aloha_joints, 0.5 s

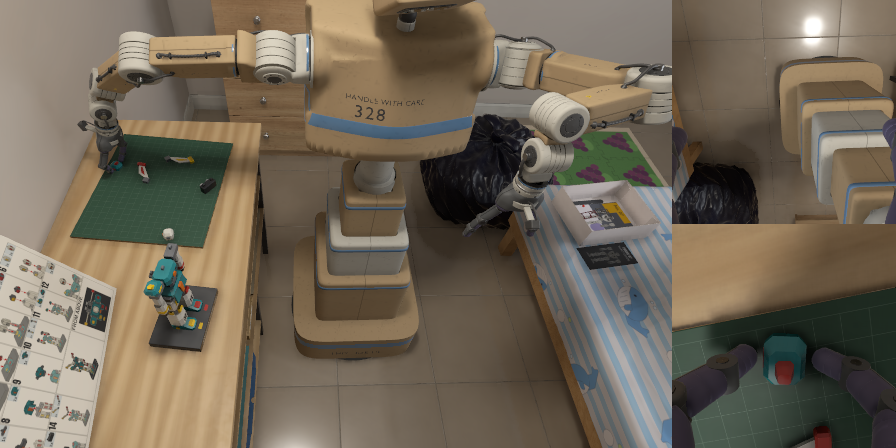R joints 151 89 87 57 30 18 -54, -83 -787 804, -7 -20 -98, -94 34 0, 36, tips 0 -26 146, 0 27 146. L joints 114 32 -100 116 -84 19 -97, 346 220 1026, 0 0 -100, 0 -100 0, 126, tips 0 75 146, 0 -74 147. Torso joints 529. Base. Camera 905 -231 1784, -61 9 -79, 6 100 7
[1.989, 0.562, -1.742, 2.029, -1.461, 0.327, -1.684, 1.00, 0.000, 0.075, 0.146, 0.000, -0.074, 0.147, 2.638, 1.551, 1.516, 1.003, 0.521, 0.318, -0.937, 0.29, 0.000, -0.026, 0.146, 0.000, 0.027, 0.146, 0.529, 0.000, 0.000, 0.000]

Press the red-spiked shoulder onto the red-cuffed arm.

[1.990, 0.560, -1.742, 2.029, -1.461, 0.327, -1.683, 1.00, 0.000, 0.075, 0.146, 0.000, -0.074, 0.147, 2.638, 1.554, 1.516, 1.000, 0.521, 0.319, -0.936, 0.05, 0.000, 0.012, 0.128, 0.000, -0.024, 0.118, 0.528, 0.000, 0.000, 0.000]
